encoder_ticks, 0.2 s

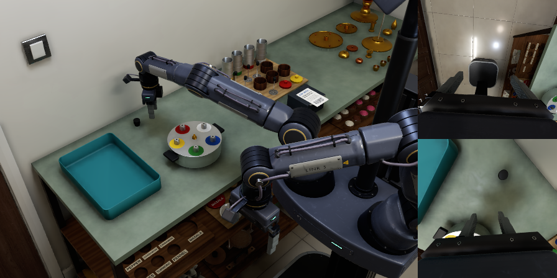R joints 65 57 -48 35 39 77 -44, 184 -812 920, 0 0 -100, -72 -69 0, 48. L joints -41 37 -4 79 -14 77 41, 445 -34 1129, 0 0 -100, 0 -100 0, 110. Torso joints 575. Base. Camera 955 398 2011, -50 -56 -66, -74 67 -2
2784,2695,1506,2441,2487,2926,1552,48,1587,2472,1997,2944,1893,2920,2518,110,575,0,0,2048

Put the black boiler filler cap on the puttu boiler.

2783,2692,1505,2445,2486,2926,1551,48,1588,2471,1997,2946,1893,2920,2517,110,576,18,-48,2044
